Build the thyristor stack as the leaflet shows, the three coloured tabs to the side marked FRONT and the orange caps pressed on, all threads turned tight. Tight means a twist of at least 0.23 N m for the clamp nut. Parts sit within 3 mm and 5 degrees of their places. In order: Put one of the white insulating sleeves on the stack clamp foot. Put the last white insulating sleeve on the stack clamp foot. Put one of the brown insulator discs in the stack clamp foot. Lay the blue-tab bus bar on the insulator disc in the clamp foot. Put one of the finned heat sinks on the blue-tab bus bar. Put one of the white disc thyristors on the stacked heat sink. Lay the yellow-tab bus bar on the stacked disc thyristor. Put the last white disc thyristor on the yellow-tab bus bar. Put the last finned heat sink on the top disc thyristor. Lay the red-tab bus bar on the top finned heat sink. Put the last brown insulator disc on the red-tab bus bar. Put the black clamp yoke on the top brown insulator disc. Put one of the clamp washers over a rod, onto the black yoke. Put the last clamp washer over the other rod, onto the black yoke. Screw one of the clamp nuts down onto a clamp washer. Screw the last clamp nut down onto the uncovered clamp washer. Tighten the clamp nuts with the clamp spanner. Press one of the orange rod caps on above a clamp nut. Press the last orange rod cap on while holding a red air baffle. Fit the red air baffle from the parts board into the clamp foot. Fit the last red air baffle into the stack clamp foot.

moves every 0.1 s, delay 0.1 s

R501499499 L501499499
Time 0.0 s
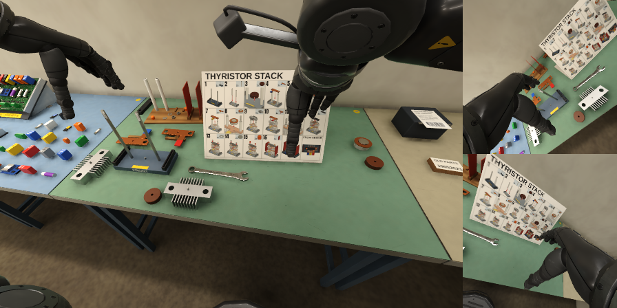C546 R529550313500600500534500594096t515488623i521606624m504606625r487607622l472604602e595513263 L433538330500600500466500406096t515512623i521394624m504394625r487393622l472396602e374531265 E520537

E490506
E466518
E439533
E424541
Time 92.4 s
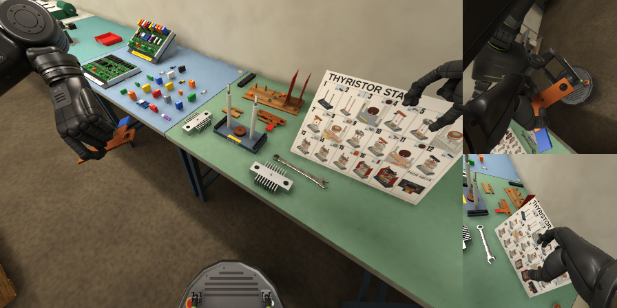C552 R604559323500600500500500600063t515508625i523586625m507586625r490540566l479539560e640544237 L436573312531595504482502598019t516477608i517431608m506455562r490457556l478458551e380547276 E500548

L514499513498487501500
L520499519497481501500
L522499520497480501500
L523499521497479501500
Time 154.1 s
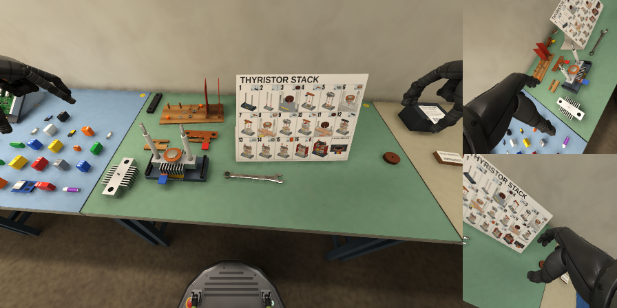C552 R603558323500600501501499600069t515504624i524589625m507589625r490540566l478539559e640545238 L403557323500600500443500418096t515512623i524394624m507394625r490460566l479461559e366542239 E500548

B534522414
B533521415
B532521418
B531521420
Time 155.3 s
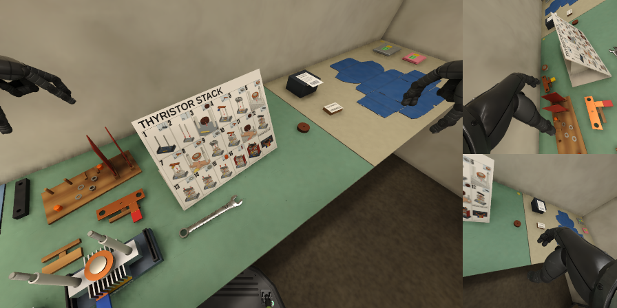C552 R603558322500600500501500600069t515504624i524589625m507589625r490540566l478539559e640545237 L403558322500600500443500418096t515512623i524394624m507394625r490460566l479461559e366542238 E500548

B509507475
B506505484
B503502493
hold
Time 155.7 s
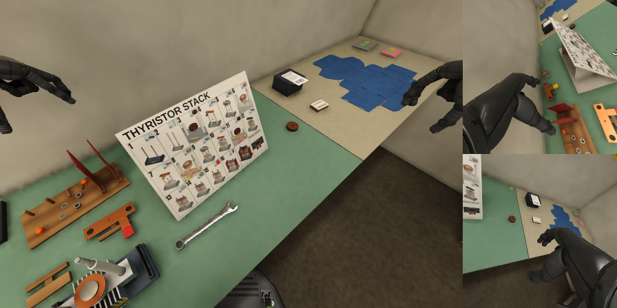C552 R603558322500600500501500600069t515504624i524589625m507589625r490540566l478539559e640545237 L403558322500600499443500418096t515512623i524394624m507394625r490460566l479461559e366542238 E500548

hold
hold
hold
hold
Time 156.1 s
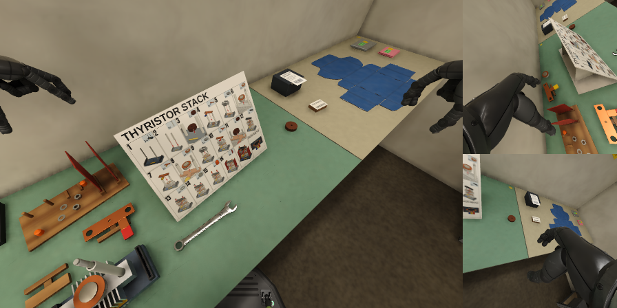C552 R603558323500600500501500600069t515504624i524589625m507589625r490540566l478539559e640545238 L403558322500600500443500418096t515512623i524394624m507394625r490460566l479461559e365542238 E500548

L502506505500493501500
L504512510500486501500
L506517514500480502500
L507518515500479502500
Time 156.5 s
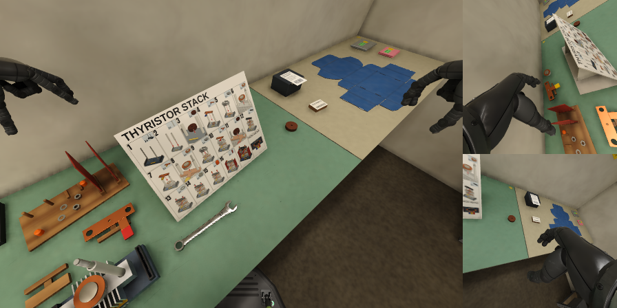C552 R603558323500600500501500600069t515504624i524589625m507589625r490540566l478539559e640545238 L404560324499600500450499413096t515512623i524394624m507394625r490460566l479461559e366542238 E500548

L507519515500478503500
L507519516501479503500
L507519516501479502500
L507520516501478502500
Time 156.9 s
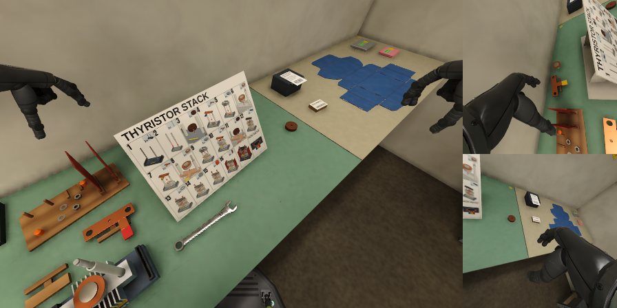C552 R603558323500600500501500600069t515504624i524589625m507589625r490540566l478539559e640545238 L406567330496600499476498403096t515512623i524394624m507394625r490460566l479461559e366541241 E500548

L507521516500478502500
L507521517500478503500
L507522517500478502500
L507522518501478502500e510489528
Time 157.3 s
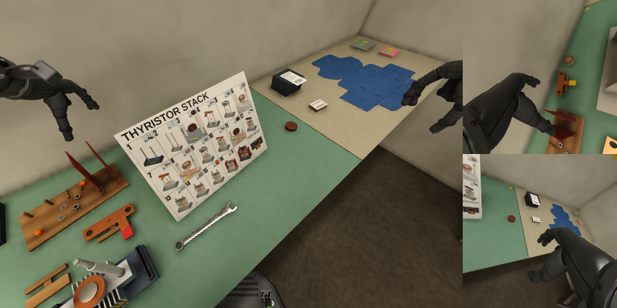C552 R603558323500600500501500600069t515504624i524589625m507589625r490540566l478539559e640545237 L408575336494600498505498400096t515512623i524394624m507394625r490460566l479461559e368539249 E500548

L507522518501479502500
L507523519500479503500
L508526519500478502500
L509527521500478502500
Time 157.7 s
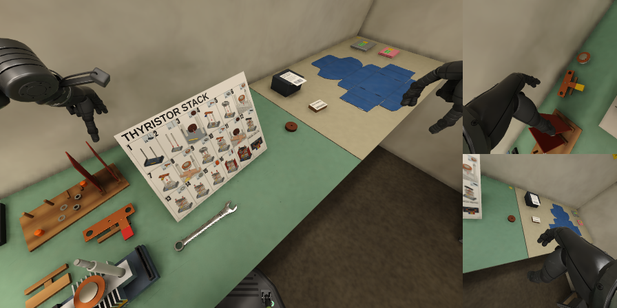C552 R603559323500600500500500600069t515504624i524589625m507589625r490540566l478539559e640545237 L411584343491600496533499405096t515512623i524394624m507394625r490460566l479461559e372536260 E500548

L510529523501478502500
L510531525500479503500e528500544
L511536528500480503500e533505545
L512540532501481502500e537512546
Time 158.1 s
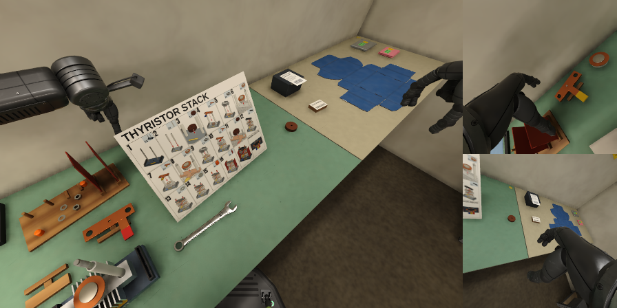C552 R603559322500600500501500600069t515504624i524589625m507589625r490540566l478539559e640545237 L415597352490599493561501421096t515512623i524394624m507394625r490460566l479461559e384536280 E500548

L514544533501483502500e539518543
L513544532501485502500e540522539
L510538524501489501500e532521528
L505533514501493500500e522518518
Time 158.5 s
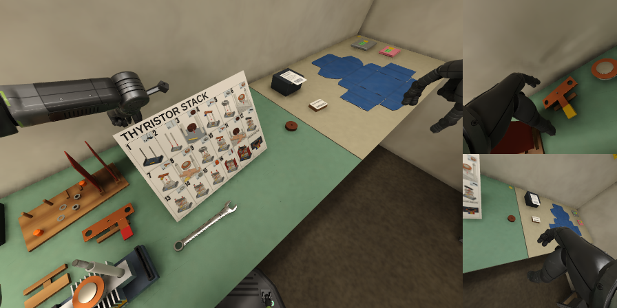C552 R603558322500600500501500600069t515504624i524589625m507589625r490540566l478539559e640544237 L420611363489599491575503434096t515512623i524394624m507394625r490460566l479461559e395541292 E500548

L502523506501497500500
L500515502
L499508500
L499503499500500500500
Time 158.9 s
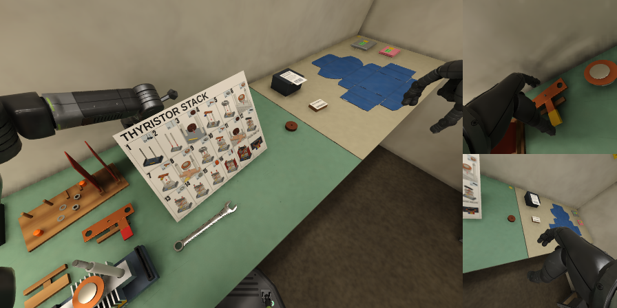C552 R603558322500600500500500600069t515504624i524589625m507589625r490540566l478539559e640544237 L421622367489599491579503439096t515512623i524394624m507394625r490460566l479461559e402547297 E500548

hold
hold
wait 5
L497499499
hold
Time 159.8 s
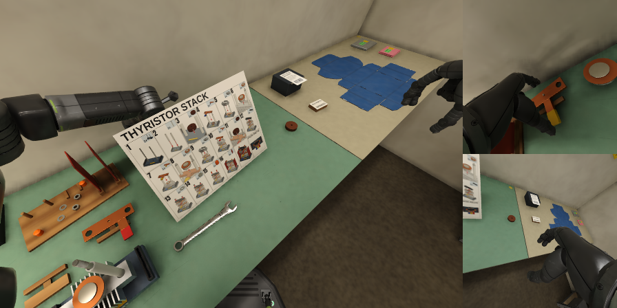C552 R603559322500600500501500600069t515504624i524589625m507589625r490540566l478539559e640544237 L421622367489599491579503439096t515512623i524394624m507394625r490460566l479461559e402547297 E500548

hold
hold
L499507499
L498515499
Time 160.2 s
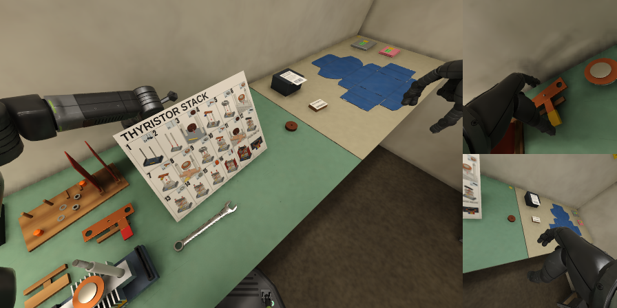C552 R603558322500600500500500600069t515504624i524589625m507589625r490540566l478539559e640544237 L421623367489599491579503439096t515512623i524394624m507394625r490460566l479461559e401547297 E500548

L498520499
L499518499
L500514499
L500511499
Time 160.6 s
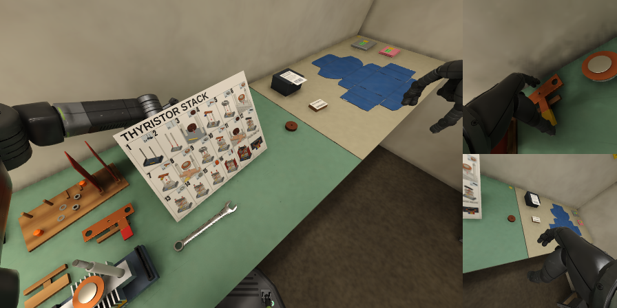C552 R603558322500600500500500600069t515504624i524589625m507589625r490540566l478539559e640544237 L420630367489599491579503439096t515512623i524394624m507394625r490460566l479461559e402551297 E500548

hold
L499502499
hold
Li500505501m500505500
hold
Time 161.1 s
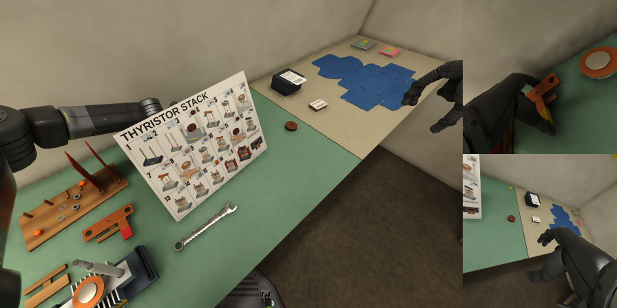C552 R603558322500600500501500600069t515504624i524589625m507589625r490540566l478539559e640544237 L421632367489599491579503439096t515513623i524394624m507394625r490460566l479461559e403552297 E500548

Li500503501m500505500
Lt500499500m499500500
Lt500488504i500507502m500505501r500500499l500500499
Lt500476505i499514503m500511501r500500497l500500497
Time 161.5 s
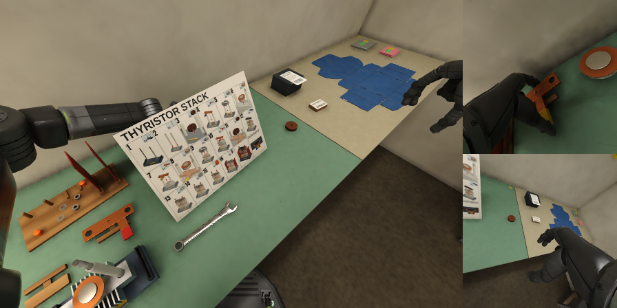C552 R603558322500600500501500600069t515504624i524589625m507589625r490540566l478539559e640544237 L420632367489599491579503439096t515514623i524396625m507398625r490460566l479461559e403552297 E500548

Lt501468505i499518503m500516500l501500497
Lr500500497
Lt501467504i499519502m500517500r500500497l501499498
Ll501499498
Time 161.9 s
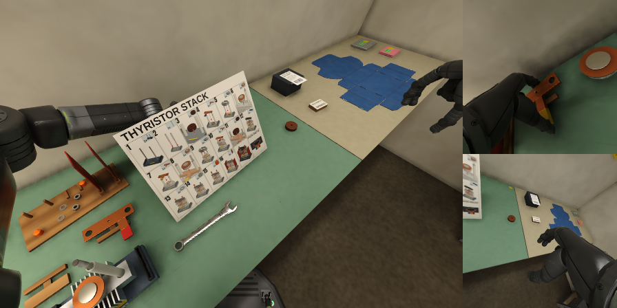C552 R603559322500600500501500600069t515504624i524589625m507589625r490540566l478539559e640544237 L420632367489599491579503439096t515510624i524399625m507399625r490460562l479460555e403552297 E500548

L499496499r500500497l500500498
L499489499r500500497l500500498
L500480498
L502472497r500499497l500499498e495484497
L503472495e495482496
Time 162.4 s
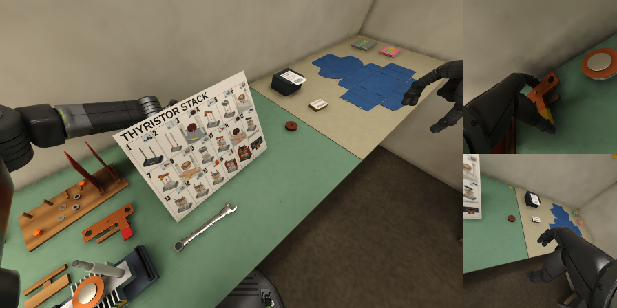C552 R603558322500600500501500600069t515504624i524589625m507589625r490540566l478539559e640544237 L421629367489599491579503439096t515511624i524400625m507400626r490460559l479460553e402551297 E500548

L502476495
L501484496r500499499l500499499
hold
L500496499
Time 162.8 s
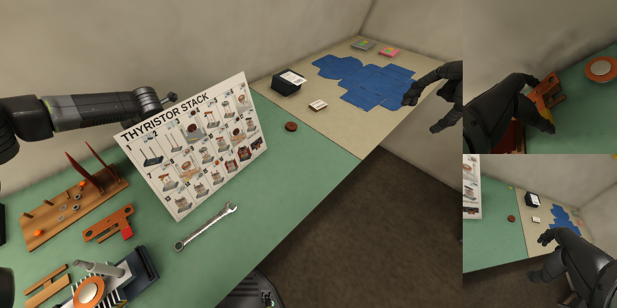C552 R603559322500600500500500600069t515504624i524589625m507589625r490540566l478539559e640545237 L421621365489599491579503439096t515511624i524400625m507400626r490459557l479459552e400546296 E500548

Lr499499499
hold
hold
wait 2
L500487499
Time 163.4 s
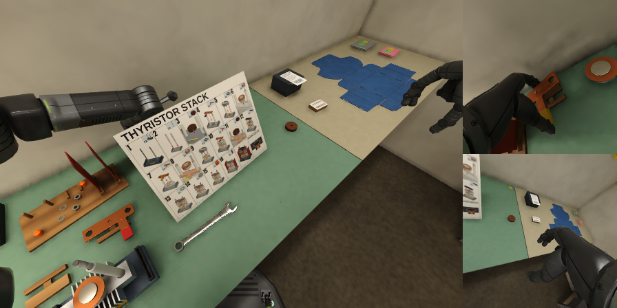C552 R603559322500600500500500600069t515504624i524589625m507589625r490540566l478539559e640545237 L422621365489599491579503439096t515511624i524400625m507400626r490458556l478458551e400546296 E500548

L500474499
L500457498
L500446494e492476492
L501440488e491470489
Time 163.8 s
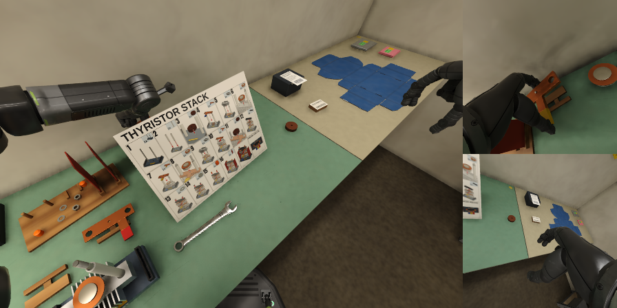C552 R603559322500600500501500600069t515504624i524589625m507589625r490540566l478539559e640545237 L422608365489599491579503439096t515511624i524400625m507400626r490458556l478458551e398540294 E500548

L503440482
L505443476
L505449473
L504458475t502468504m499516499r500499500
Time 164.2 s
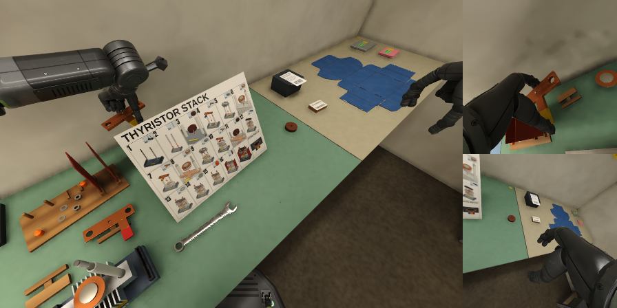C552 R603559323500600500500500600069t515504624i524589625m507589625r490540566l478539559e640545237 L423590358489599491579503439096t515511624i524400625m507400626r490458556l478458551e395533290 E500548

L503467480
L502477486e496488492
L501484491
L500491495
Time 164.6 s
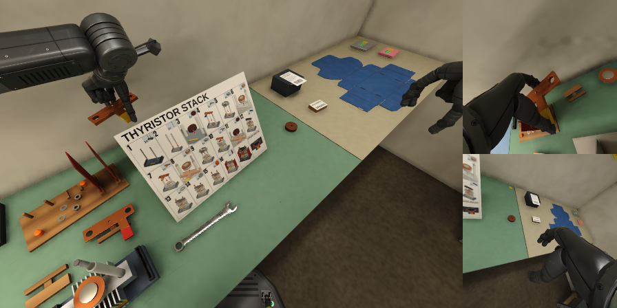C552 R603559322500600500501500600069t515504624i524589625m507589625r490540566l478539559e640545237 L424578351489599491579503439096t516511624i523400625m507400625r490457556l478458551e392526285 E500548

hold
Lt499468504m499516500
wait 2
B497500503
B489498514
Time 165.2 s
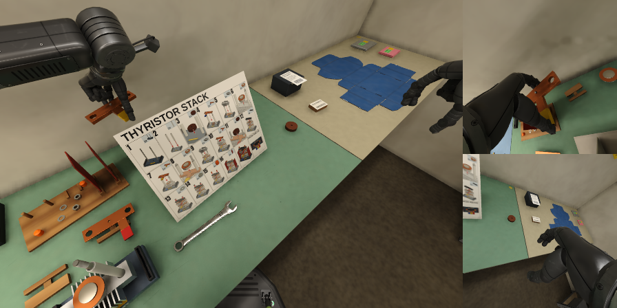C552 R603559322500600500501500600069t515504624i524589625m507589625r490540566l478539559e640545237 L424577351489599491579503439096t516511624i523400625m506400625r490457556l478458551e392526285 E500548

B477496529
B466493544
Lt498468504i500517502m500516500 B456491555
B448489565
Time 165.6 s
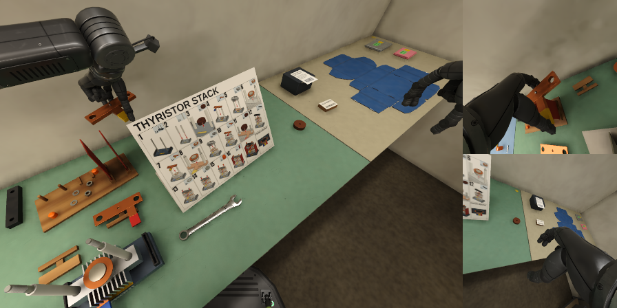C553 R603559321500600500500500600069t515504624i524589625m507589625r490540566l478539559e640544234 L424577349489599490579503439096t516511624i523400625m506400626r490457556l478458551e392526283 E500548

B443488572
B441486576
B441486575
B445487570
